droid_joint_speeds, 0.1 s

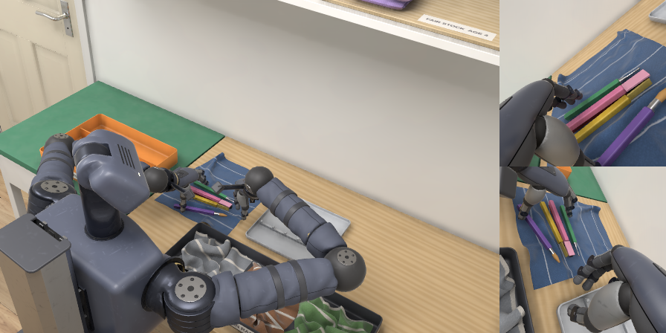R joints 93 40 -86 116 76 -62 32, 484 -36 113, 0 0 -100, 66 75 0, 27, tips 15 26 125, 24 68 126, 6 68 126, -10 40 66, -22 39 60. L joints 70 53 -84 131 22 -84 85, 511 172 32, 27 2 -96, -96 -7 -27, 96, tips 15 13 123, 21 -105 124, 4 -106 125, -13 -107 122, -28 -104 102. Torso joints 545. Camera -437 -707 1183, 64 45 -62, 61 -79 5

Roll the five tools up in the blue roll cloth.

[0.00, 0.00, 0.00, 0.00, 0.00, 0.00, 0.00, 0.72, 0.000, 0.000, 0.000, 0.000, 0.000, 0.000, 0.000, 0.000, 0.000, 0.000, 0.000, 0.000, 0.000, 0.000, 0.000, 0.01, -0.03, 0.03, -0.14, 0.04, 0.09, -0.07, 0.00, 0.000, 0.000, 0.000, 0.000, 0.000, 0.000, 0.000, 0.000, 0.000, 0.000, 0.000, 0.000, 0.000, 0.000, 0.000, 0.000]
